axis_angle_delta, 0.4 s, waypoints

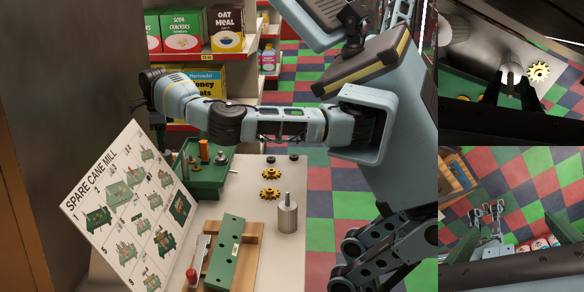R 293 -318 299, 0 0 -100, 0 -100 0, 110. L 641 303 98, 0 0 -100, 46 -89 0, 30. Base. Camera -130 1450 741, 40 -80 -44, -91 -42 -7

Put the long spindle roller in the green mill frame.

right position: 0.0 0.0 0.0
left position: 0.0 0.0 0.0; gripper: 0.0
base: 0.0 0.0 0.0
